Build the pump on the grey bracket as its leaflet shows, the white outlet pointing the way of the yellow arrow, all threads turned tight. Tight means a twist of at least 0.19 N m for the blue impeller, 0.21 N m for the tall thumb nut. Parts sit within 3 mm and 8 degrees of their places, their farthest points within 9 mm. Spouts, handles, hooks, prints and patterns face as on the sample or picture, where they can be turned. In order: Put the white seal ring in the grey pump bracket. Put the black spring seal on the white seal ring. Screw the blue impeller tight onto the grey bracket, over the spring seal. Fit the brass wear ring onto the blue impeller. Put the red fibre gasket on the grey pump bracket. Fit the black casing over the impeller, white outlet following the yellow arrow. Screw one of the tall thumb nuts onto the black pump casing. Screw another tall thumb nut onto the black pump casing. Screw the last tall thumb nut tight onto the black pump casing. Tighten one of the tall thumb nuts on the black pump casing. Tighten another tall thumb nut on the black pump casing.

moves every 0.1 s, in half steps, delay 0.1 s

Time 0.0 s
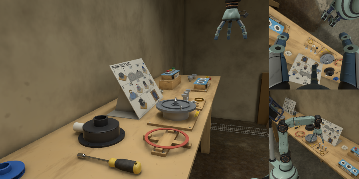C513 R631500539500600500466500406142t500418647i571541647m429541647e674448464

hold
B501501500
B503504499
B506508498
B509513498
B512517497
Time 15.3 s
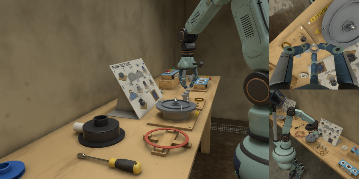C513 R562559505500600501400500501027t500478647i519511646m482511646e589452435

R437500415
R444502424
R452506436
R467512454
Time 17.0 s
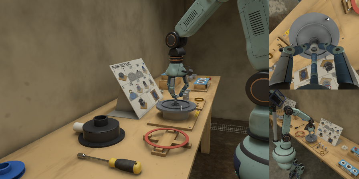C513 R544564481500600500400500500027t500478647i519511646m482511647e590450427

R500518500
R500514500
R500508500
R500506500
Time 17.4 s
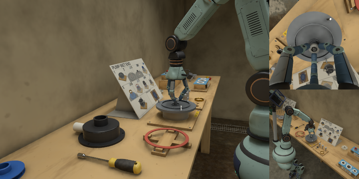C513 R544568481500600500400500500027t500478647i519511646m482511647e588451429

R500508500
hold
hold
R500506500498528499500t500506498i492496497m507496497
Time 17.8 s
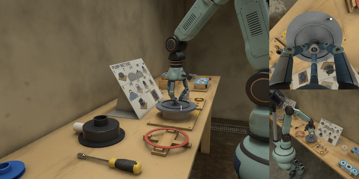C513 R544568481500600500400500500027t500478646i519511646m482511646e588451429

R500508500498558499500t500511495i486492493m514492493
R500508500500570500500t500517492i478489488m520487488
R501508498500572500500i477491488
R501508498498570499500i476492488m517485489
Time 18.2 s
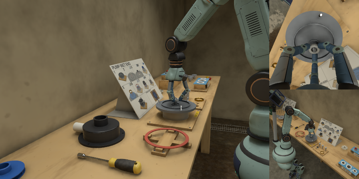C513 R544569481500600500406500533025t500479646i520508646m484512645e588451429

R500508500498572499500i476493488m516485490
R500508500500572500500m516484490
R501508498500572500500
R501508498500572500500
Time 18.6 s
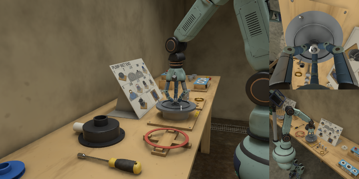C513 R544569481500600500435500576025t500479646i519509645m484511645e587451430

R500508500500572500500
R500508500499570502500
R500508500499572502500
R500508500498572499500
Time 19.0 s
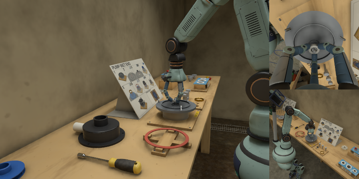C513 R544570481500600500481500598025t500479646i519509645m483511645e587451430

R500508500498570499500i477493489
R500508500500572500500
R500508500500572500500
R500508500500572500500
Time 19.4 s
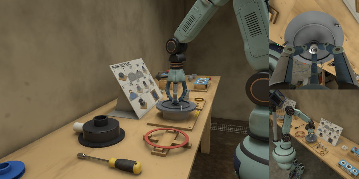C513 R544570481500600500526500597025t500479646i518510645m483511646e587452430

R500508500500570500500
R500508500500572500500
R500508500498572499500
R500508500498572499500
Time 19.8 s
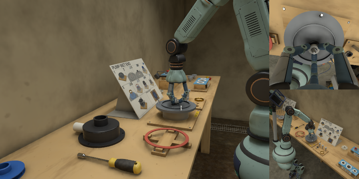C513 R544571481499600501575500566025t500479646i518510645m483511646e587452430

R500508500500568500500
R501508498500542500500
hold
R500506500500504500500i478493489m518484488
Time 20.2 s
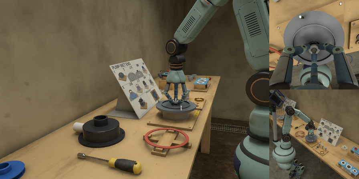C513 R544571481500600500596500527025t500479646i518510645m483511646e587452430

hold
hold
Rt500513494i484494493m514489492
R500504500t500504498i494498498m505496498
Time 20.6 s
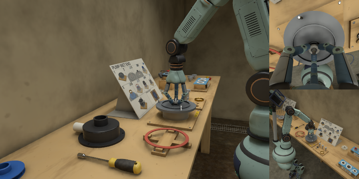C513 R544572481500600501597500526025t500479646i517511645m482510646e587452430

R501502498t500499500i501500500m500501500
R501500498t500497500i503501500m498501500
R500496500
R500488500
R500478500
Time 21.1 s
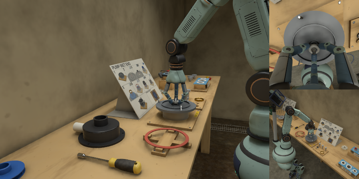C513 R544571481500600501597500526030t500477646i520511646m480512646e587452430

R500474500t500499500m499501500
R500482500i501501500m498501500
Rt500498500i501501501
Ri502501501
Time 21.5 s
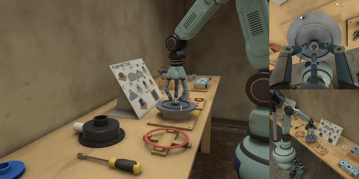C513 R544567481500600501597500526032t500476646i521512645m479512646e589451428

Rt500499501
Rt500504501i497498501m504498501
hold
Rt500505500i496498500m504498500
Rt500506500i495497500m505497500
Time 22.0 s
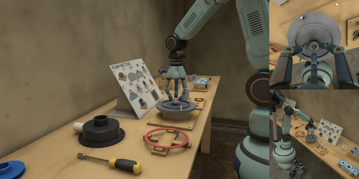C513 R544567481500600501597500526030t500477647i520511647m480511647e589451428

Rt500508497i490495496m510495496
Rt500503500i497498500m503499500
Rt500509496i489494494m511494494
R500502500t500498501i502501501m497501501
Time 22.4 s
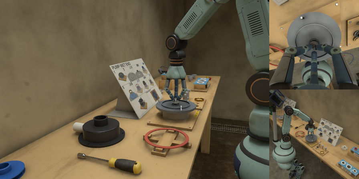C513 R544567481500600500597500526014t500484645i513507645m488507645e589451428

Ri503502502
Ri506503503m494503503
hold
R500502500i501501501m499501501
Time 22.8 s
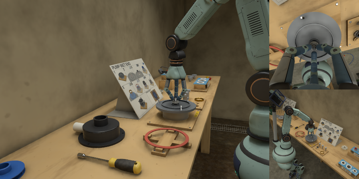C513 R544567481500600500597500526017t500483646i514508646m486508646e589451428

hold
R500506500
R500510500
R500512500i500500499
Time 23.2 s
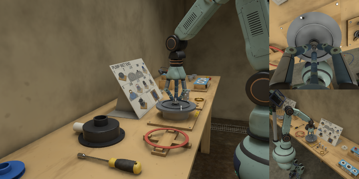C513 R544567481500600501597500526019t500483646i515509647m485509647e589451428

R500512500
R500512500
R500514500
R500518500i500500501
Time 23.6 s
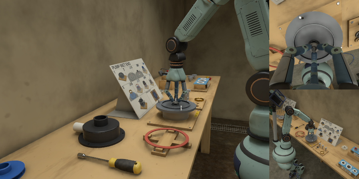C513 R544569481500600501597500526019t500483646i515509646m485509646e588451429

R500522500t500502499i498498499m504498498
R500524500t500507498i492495497m509495496
R500524500t500511495i487492493m515492492
R498524499t500513494i483490491m518490490
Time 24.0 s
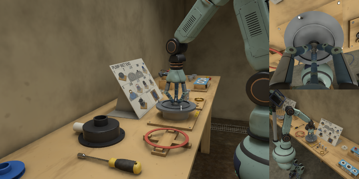C513 R544571481500600501597500526018t500484646i515508645m485508646e587452430

R498524499t500512494i484491491
R500526500m517490491
R500532500
R500536500
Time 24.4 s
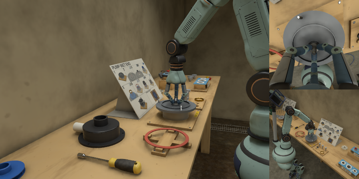C513 R544572481499600501597500526017t500485645i515508645m485509645e586452431

R497500501t500514493i481490489m519488489
Ri479489488m521488488
Rt500515492
R500504500m521487487
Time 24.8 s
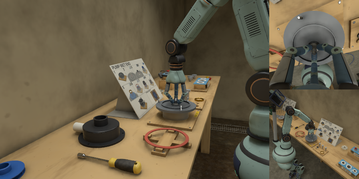C513 R544572481500600500597500526017t500485645i515508645m485509646e587452430

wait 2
R500502500t500514493i481489489m520488488
R500500500t500507496i488494493m513492493
R500494500t500494500i501501499m499500499
R500482500500498500500t500486501i510506501m490505501
R500460500500490500500t500485502i512508502m488507501
R505444504500482500500i510506502m490506501
